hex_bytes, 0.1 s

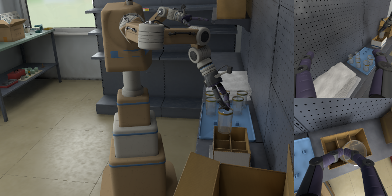R 287 500 1083, 41 83 -38, -52 -14 -84, 0, tips 0 -6 145, 0 7 146. L 291 298 1868, 58 13 -80, -81 11 -57, 126, tips 0 75 146, 0 -74 147. Base. Camera 723, -2 38 92, 100 5 0

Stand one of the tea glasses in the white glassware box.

8318FD8557A57EA855FFF800800800800800800802804803800800800000800800800800800800800800800
